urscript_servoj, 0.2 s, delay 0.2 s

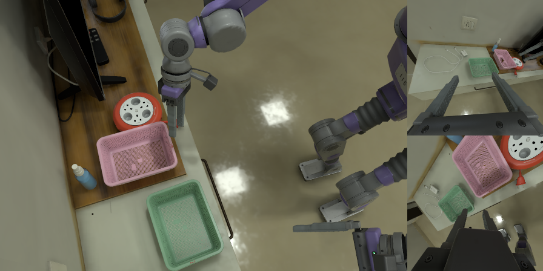R joints 5 49 118 23 73 30, 609 -151 212, 17 34 -93, -62 -69 -37, 36. L joints 21 24 152 54 50 134, 463 234 297, 73 -34 -59, -17 -93 33, 80. Torso joints 217. Camera 675 256 980, -14 -42 -89, -95 32 0
servoj([0.0874, 0.8505, 2.0581, 0.3949, 1.2666, 0.5307]) # right
rq_move(140) # right
servoj([0.3670, 0.4157, 2.6602, 0.9397, 0.8658, 2.3467]) # left
rq_move(0) # left
set_torso([0.217])

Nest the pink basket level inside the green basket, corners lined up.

servoj([-0.0189, 0.9838, 2.0031, 0.1641, 1.1755, 0.4663]) # right
